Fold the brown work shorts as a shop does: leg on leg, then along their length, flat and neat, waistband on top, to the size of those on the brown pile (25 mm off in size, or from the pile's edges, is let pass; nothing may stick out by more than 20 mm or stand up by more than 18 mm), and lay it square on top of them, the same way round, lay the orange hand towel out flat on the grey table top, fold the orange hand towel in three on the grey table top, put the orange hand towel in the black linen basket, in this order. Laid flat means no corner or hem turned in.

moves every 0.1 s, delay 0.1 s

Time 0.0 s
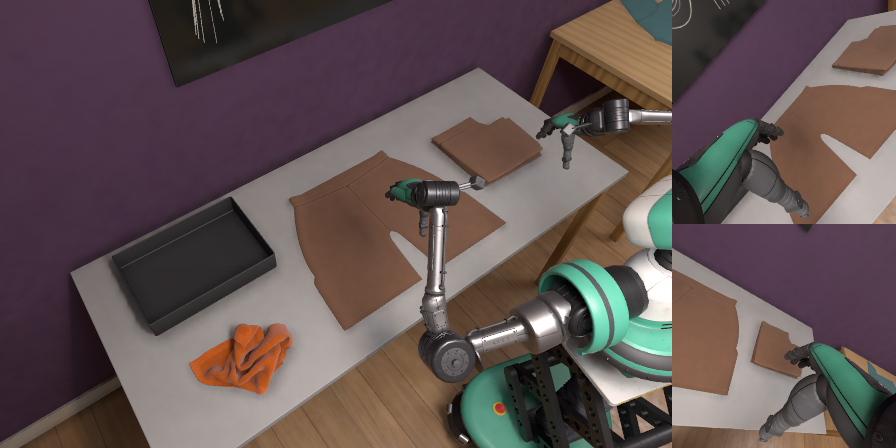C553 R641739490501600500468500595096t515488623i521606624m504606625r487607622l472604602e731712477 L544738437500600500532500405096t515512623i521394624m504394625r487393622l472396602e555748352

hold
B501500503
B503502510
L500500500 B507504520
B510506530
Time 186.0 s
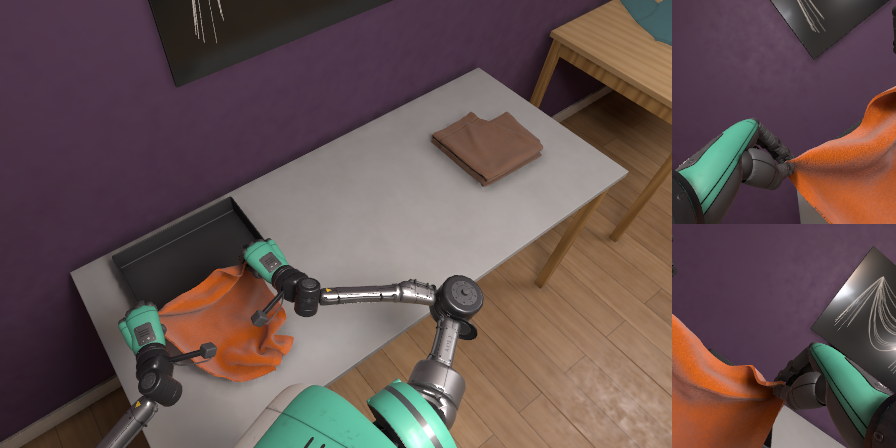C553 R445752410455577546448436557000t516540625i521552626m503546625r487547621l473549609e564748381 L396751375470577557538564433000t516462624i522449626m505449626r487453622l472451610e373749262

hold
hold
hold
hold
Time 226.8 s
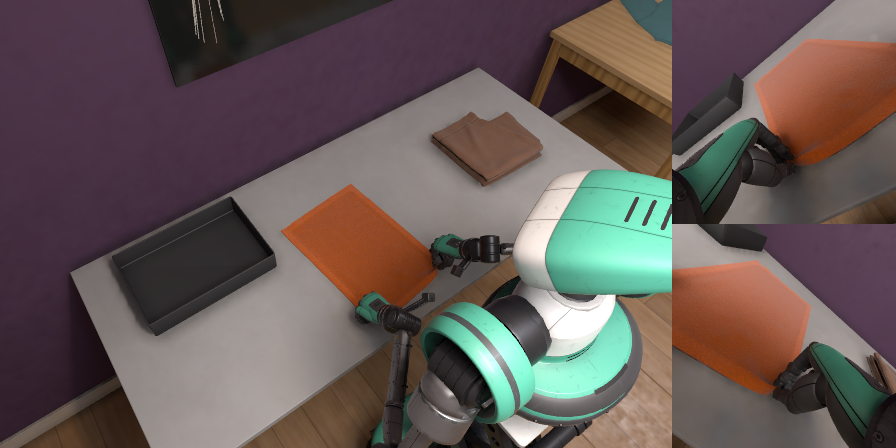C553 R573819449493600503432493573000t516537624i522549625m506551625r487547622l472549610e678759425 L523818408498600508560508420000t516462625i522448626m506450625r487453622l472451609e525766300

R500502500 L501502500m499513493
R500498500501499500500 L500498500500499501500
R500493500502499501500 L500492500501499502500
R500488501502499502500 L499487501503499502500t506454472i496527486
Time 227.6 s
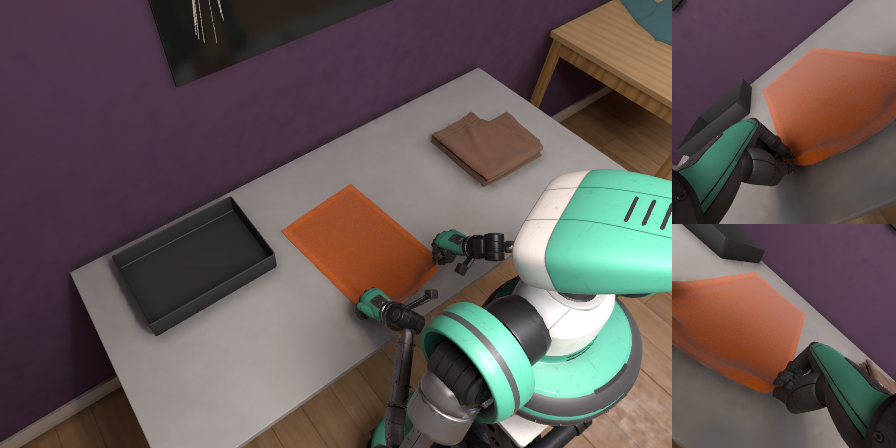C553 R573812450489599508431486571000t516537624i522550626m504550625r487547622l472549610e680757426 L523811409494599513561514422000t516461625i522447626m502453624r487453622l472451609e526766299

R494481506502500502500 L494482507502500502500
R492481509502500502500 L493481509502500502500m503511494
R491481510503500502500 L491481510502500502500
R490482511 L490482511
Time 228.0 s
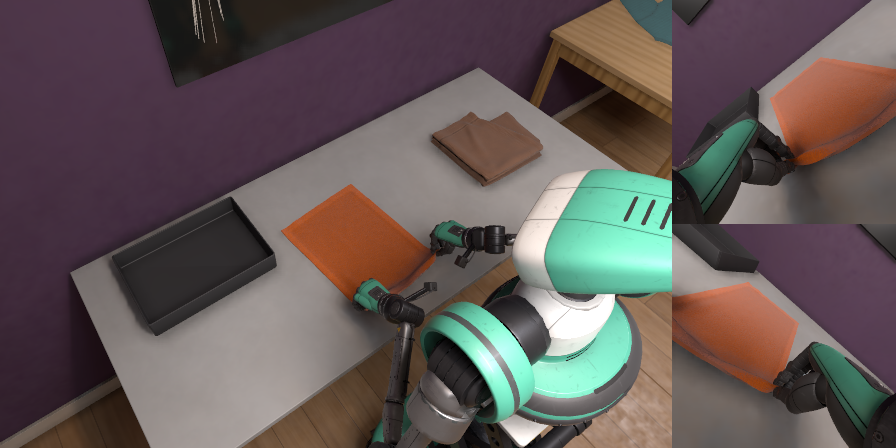C553 R569804454485598511431482570000t516538624i522550626m504550625r487547622l472549610e679756428 L520803412491598516561518423000t516460625i522447626m503452625r487453622l472451609e524767301

R489484512 L488484512e490501513
R487485515498500499500 L487486515499500499500e489501518
R486486517497500498500 L486487517497500498500
R484486518496500497500 L485487518496500497500
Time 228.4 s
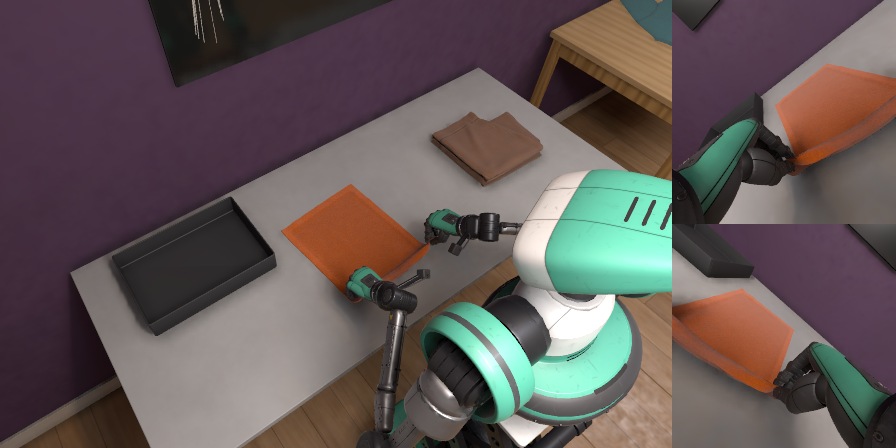C553 R565798459486598511431483570000t516538624i522550626m504550625r487547622l472549610e675756431 L515797417491598515561517423000t516460625i522447626m504452625r487453622l472451609e521767306

R483488519496500496500 L483488519496500496500
R483489520496500496500 L482490520496500496500
R483492520496500497500 L482493520496500496500
R482496520495500496500 L483497520495500496500
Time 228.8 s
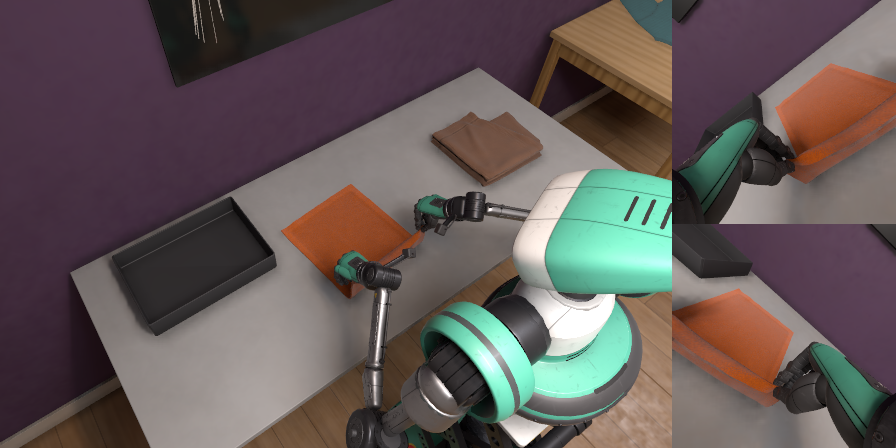C553 R558794467491600505430491571000t516538624i522550626m504550625r487547622l472549610e665757437 L508793425497600509562509422000t516460625i522447626m504452625r487453622l472451609e518768317

R482500520494500495500 L483500520494501495500
R482504520494500495500 L482504521494501495500
R482507521494500494500 L482507521494500494500
R482509520493500494500 L483510520493500494500
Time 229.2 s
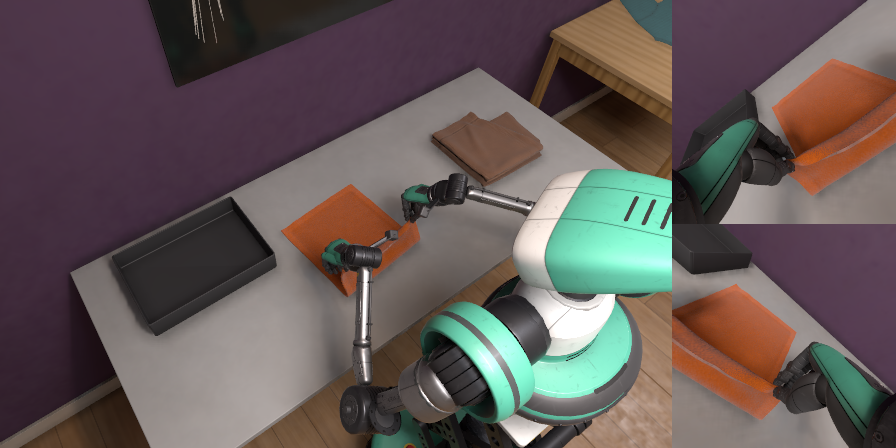C553 R550795476500600495430504571000t516538624i522550626m503550624r487547622l472549610e650756442 L500794434505600500562496421000t516460625i522447626m504452625r487453622l472451609e514767333

R483510519493500494500 L484510519494500495500
R485511517494500495500 L485511517495500496500
R486511515496500496500 L487512515495500496500
R488513514497500497500 L488514514496500497500
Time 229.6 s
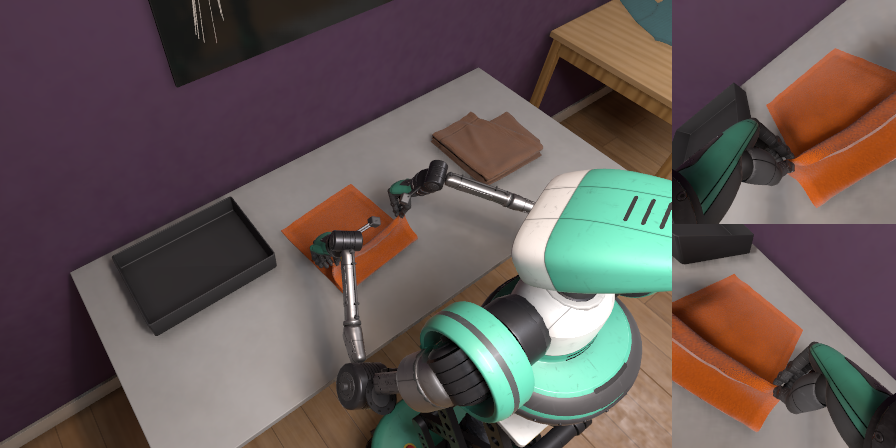C553 R545799482507599486431515570000t516538624i522550626m503550624r487547622l472549610e640754444 L495798440512599492561486422000t516460625i522447626m504452625r487453622l472451609e513765341

R489515513497501498500 L489515513497500498500
R490517512498501498500 L491517511498500498500
R490517511498500498500 L492517510498500498500
R492516509 L493516508498500498500
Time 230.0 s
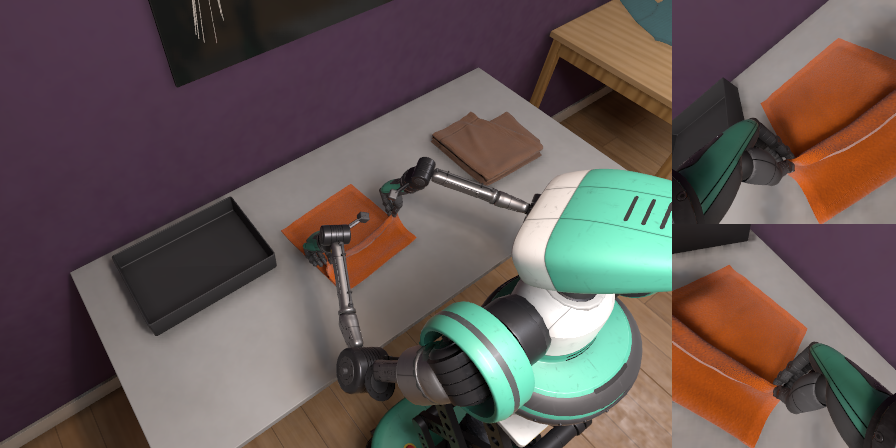C553 R540806487511598482432520570000t516538624i522550626m503550624r487547622l472549610e631753445 L491805445516598487560480423000t516460625i522447626m504452625r487453622l472451609e513763349

R494515507499500499500 L494515507
R496515505 L495515505
R496514504 L497515504500500500500
R497513503 L497513503
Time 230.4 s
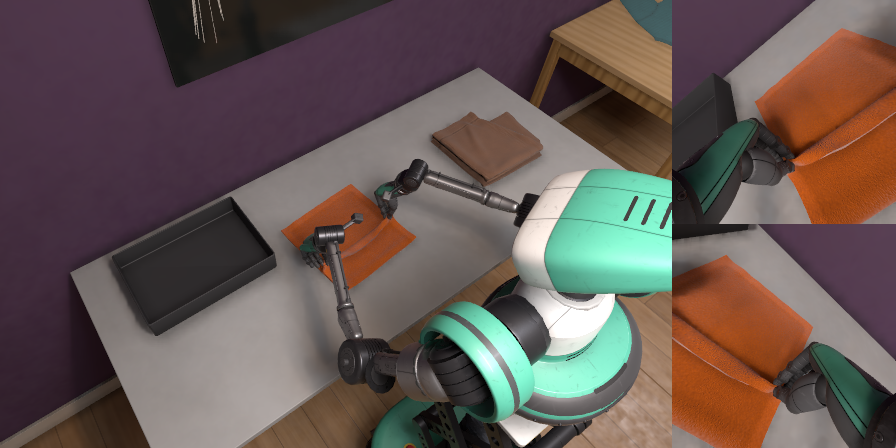C553 R538813490513597480432523569000t516538624i522550626m503550624r487547622l472549610e624751444 L488811448518597485560478423000t516460625i522447626m504452625r487453622l472451609e514761353

R498512502 L498511502
L499507501
R500502500
hold
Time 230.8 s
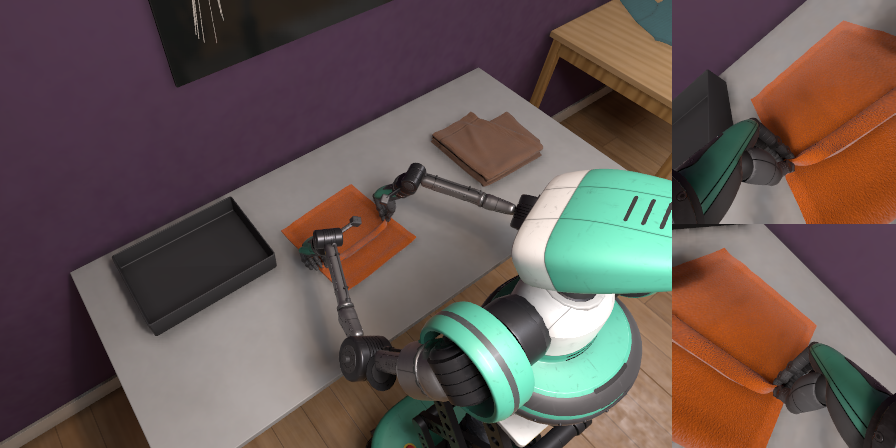C553 R537816491512597481432522569000t516538624i522550626m503550624r487547622l472549610e622751443 L487816449518597485560478423000t516460625i522447626m504452625r487453622l472451609e515761355

hold
R500500501501500501500t504538479i496477488m501491495r500502500l500502500 L500500500501500501500t504459477i496524489m501508495r500498500l500498500
R500501501503500502500t501519491i498494496m501503499r500509501l499509501 L499500501503500502500t501480490i498507496m500496498r499489501l499490501
R499501501504500504500t499494499i499513499m501513500r499518501l499521501 L499501501504500504500t499506498i499488500m500484500r500484500l499483501
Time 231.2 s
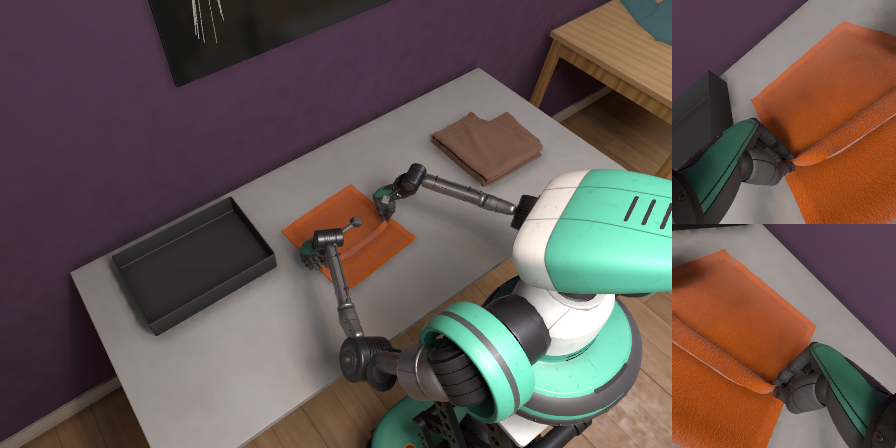C553 R537817491511598483431520570000t516539624i522551626m503551624r487550622l472552610e623752443 L487816449516598487560480423000t516460625i522447626m503451624r487450622l472448609e515762354

R499501501505500505500t499484501i499514499m500519501r500519500l500520500 L499501501505500504500t499516499i499483500m500480501r500483500l500483500
R499501502505501505500t500480502i500518499m501518501r501512499e510504500 L499501501505500505500t500520500i499482499m502482501r501490499
R499501502506501505500t500487501i500512500m500510501r501508499l502506498 L498501501506499505500t500514501i500490499m501490501r501491499l501492499
R498501502506500505500t500496500i500506500m501503500 L498501502506500505500t500505500i500498499m501497500l501495500
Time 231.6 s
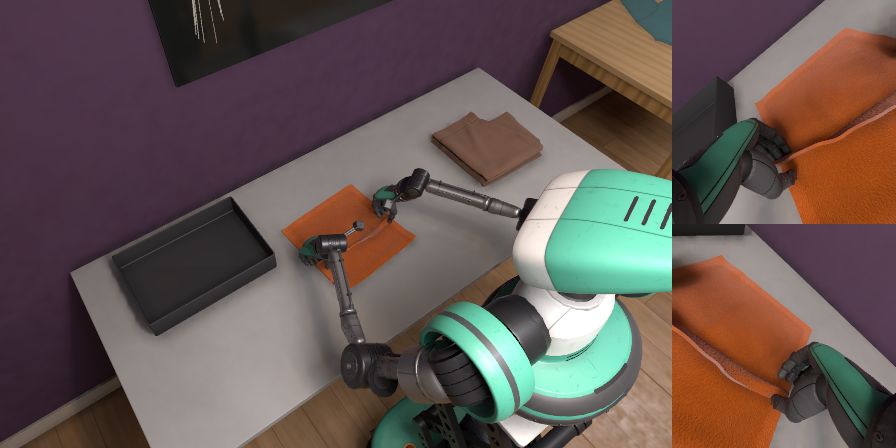C553 R536817492505599489431512571030t515524624i521568625m504570625r487567621l472571610e626754443 L487816450510599493561488422030t515475624i521429626m504431625r487434622l472432610e515763351

R498501501506500505500t500501500i500500501m500499500 L498501502506500505500
R498500501505500505500 L499500502506500505500t500499500
R499500502505500505500 L499501501505500505500
R499501502505500504500 L499500502505500504500t500497500i500501500r500504500l500504500
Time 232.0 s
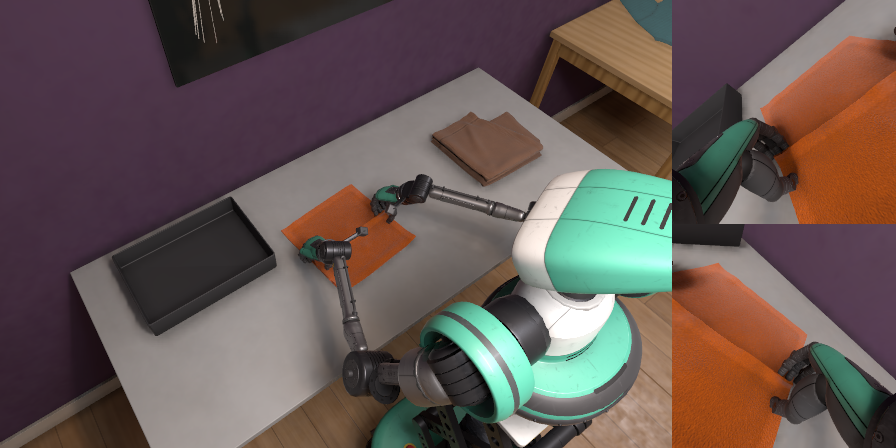C553 R535818493498600497430501572033t515523624i521571626m504570625r487571621l473573609e629756442 L486816451503600502562499421033t515478624i521429625m504429625r488429621l473428610e516765348

R499500502504500503500 L499500502504500503500t500492499i500504500m500502500r500505500
Lt501487498i500506499m500503500
Lm500503499r500503500l500503500
Lt500495499m500503499r500503500l500503500
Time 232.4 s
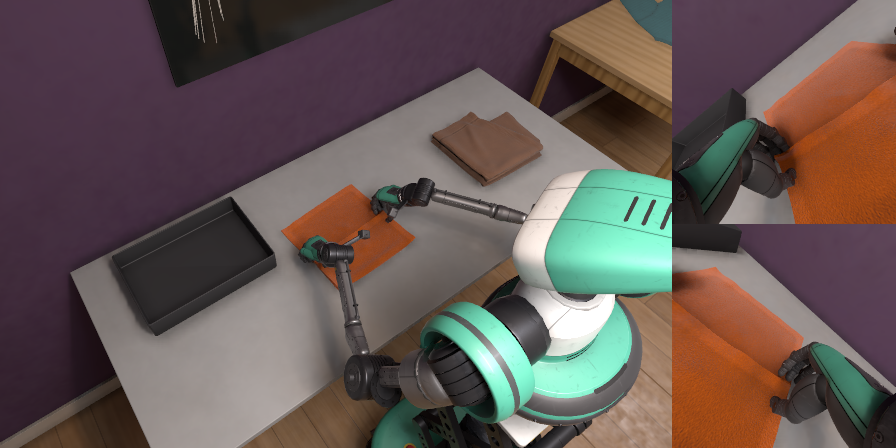C553 R535818494494600501430495571032t515523624i521570626m504570625r487571621l473573609e631757441 L485816452500600506562505421018t516467623i521435624m504432625r488434621l472432610e517766346

Lt499501500m500502500r500503500l500504500
Lt499503501r500503500
Lt499504502i500499501
Lt500503501
Lr500501500l500501500
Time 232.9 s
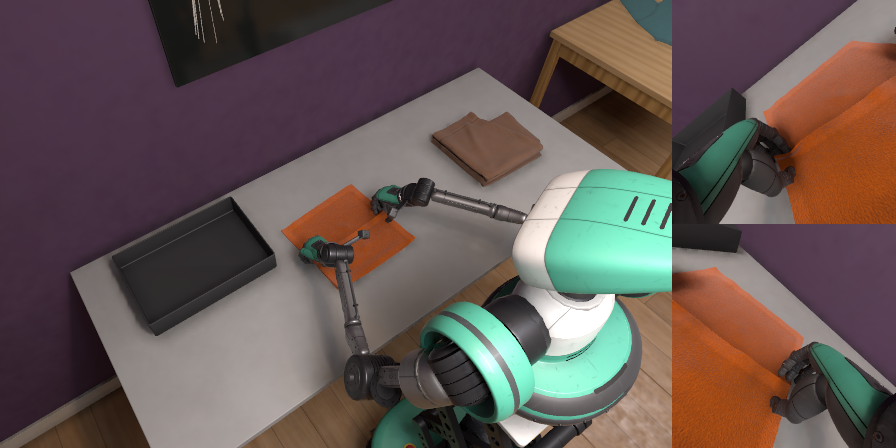C553 R535818493494600501430495571032t515523624i521570626m504570625r487571621l473573609e631757441 L485817452500600506562505421020t515470624i521434625m504434625r488439621l472437610e517766346

Li500501500m500501500r500502500l500502500
hold
R499498501501500501500 L499498501501500501500
R498496502 L498496502
R498494503501500501500 L497494503501500501500t500501500
R498494503501500501500 L496493503502500501500
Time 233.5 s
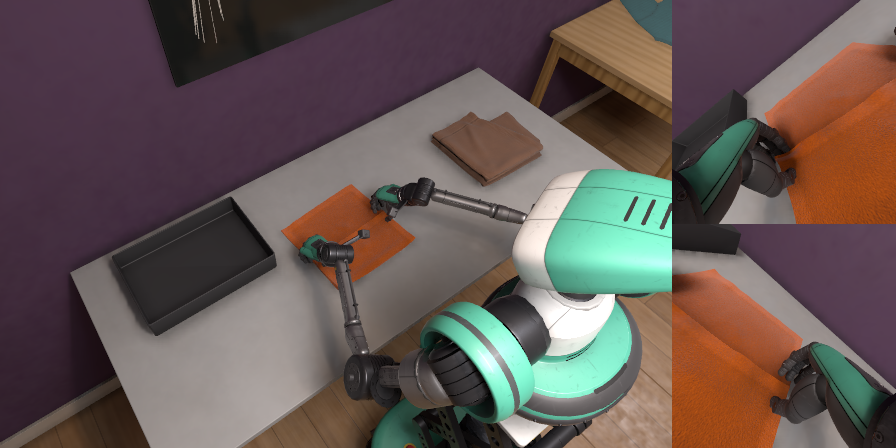C553 R534817494493600502430494571032t515523624i521570626m504570625r487571621l473573609e631757441 L484816452499600507562506422020t515470624i521435625m504435625r488440621l472438610e517766346

R498495504502500502500 L495494504502500502500t500504501i500497500m500497501r499491500l500492500
R497495505502500502500 L494496505502500502500t500506501i500495500m500495501r499489500l500489500
R496497506502500502500 L494497506502500502500l500492500e496496504
R495498507502500502500 L493499506502500502500l500496499
